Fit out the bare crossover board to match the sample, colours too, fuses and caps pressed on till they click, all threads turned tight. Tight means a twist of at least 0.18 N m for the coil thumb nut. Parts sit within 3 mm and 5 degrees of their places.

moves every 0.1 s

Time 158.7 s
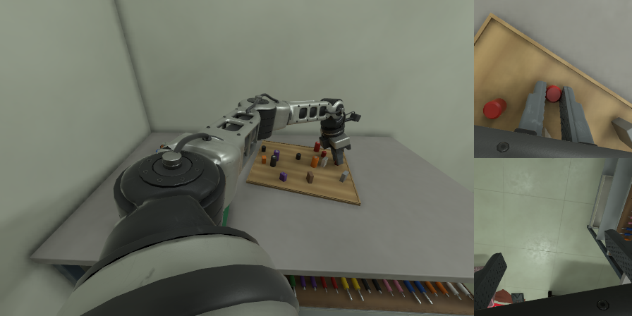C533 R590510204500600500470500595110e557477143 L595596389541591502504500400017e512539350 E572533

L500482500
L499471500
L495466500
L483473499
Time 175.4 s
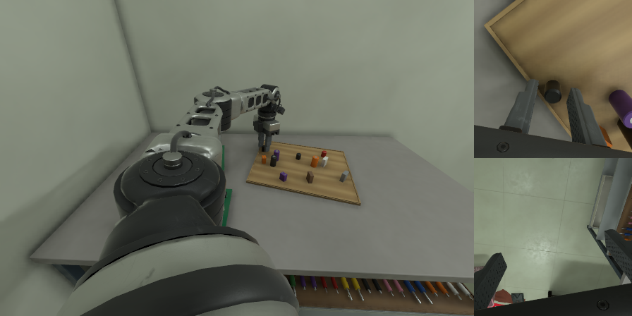C533 R590510204500600500470500595110e556477143 L530597413500600500545500411034e487537355 E572533

hold
hold
hold
L500499500500500500466
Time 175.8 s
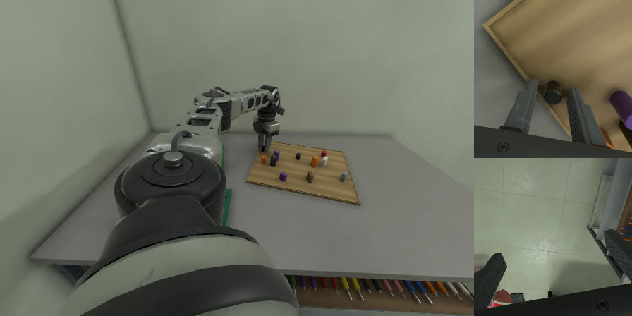C533 R590510204500600500470500595110e556477143 L529597413500600500545500411034e487537355 E572533

hold
hold
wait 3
L500492500
L500482500
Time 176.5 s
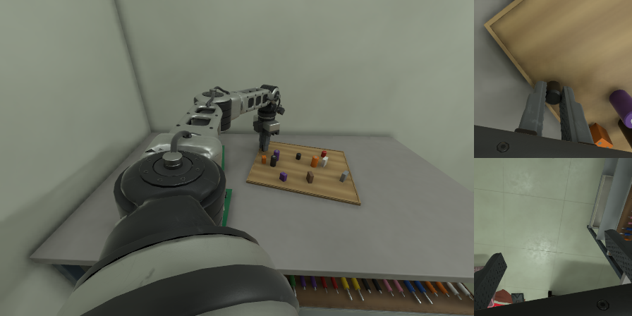C533 R590510204500600500470500595110e556477143 L529596413500600500545500411017e487536355 E572533

L497471499
L491465496
L476472490
L461483484
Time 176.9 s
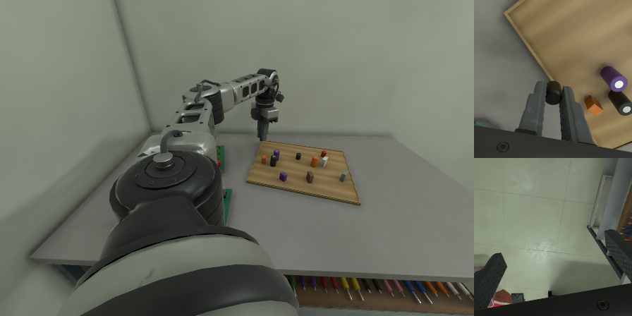C533 R590510204500600500470500595110e556477143 L524583412500600501545501411017e479533355 E572533

L448493479
L442498475e437503482
Re500500501 L440500474e442507477
L442501475e448507474
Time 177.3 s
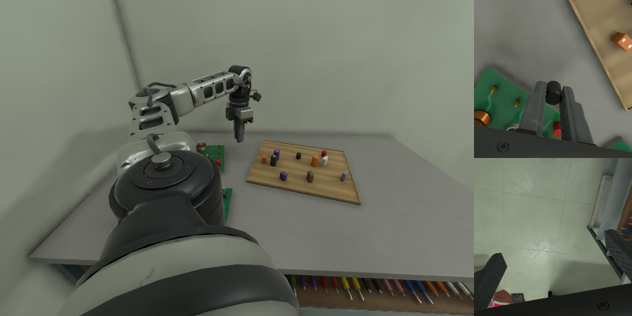C533 R590510204500600500470500595110e556477144 L500580402500600501545501411017e453534347 E572533

L453506479e461505477
L465509485499500501500e473504481
L481510492
L493508497
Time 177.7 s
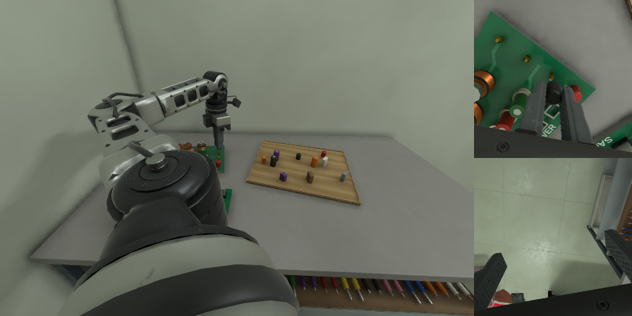C533 R590510204500600500470500595110e556477143 L485584395500600500545500411017e440537339 E572533

L499505499
hold
hold
hold
L499503501
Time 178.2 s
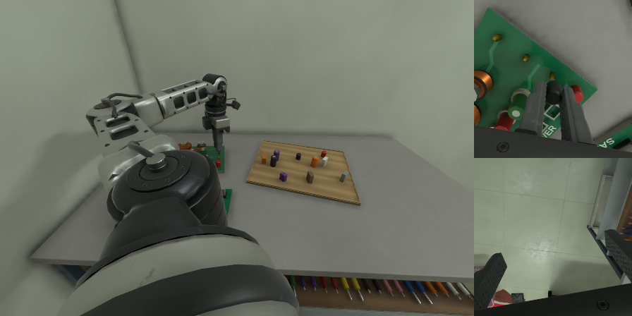C533 R590510204500600500470500595110e556477143 L484585395500600500545500411017e440537339 E572533

L498507501
L498513500
L499519500
L500521500
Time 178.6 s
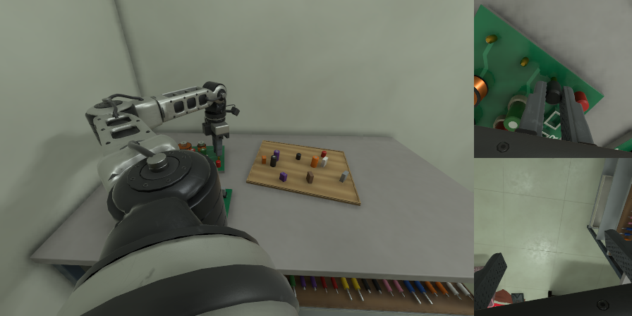C533 R590510204500600500470500595110e556477143 L484592395499600500545500411017e439537339 E572533

L500519500
L499515500
L500510500
L499508500
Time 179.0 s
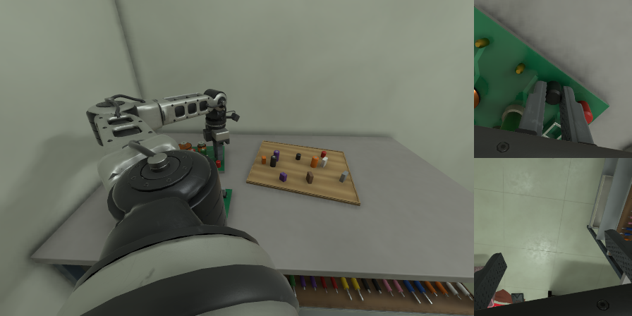C533 R590511204500600500470500595110e556477144 L484596396500600501545501411017e439537339 E572533

hold
hold
L499504500e500503500
L499501500499500501513e501504501
L499500500
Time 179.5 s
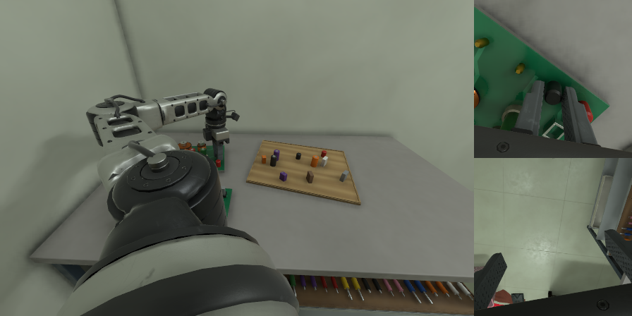C533 R590510204500600500470500595110e556477144 L484595395500600500545500411030e439537339 E572533

hold
hold
L500498500
L500491500
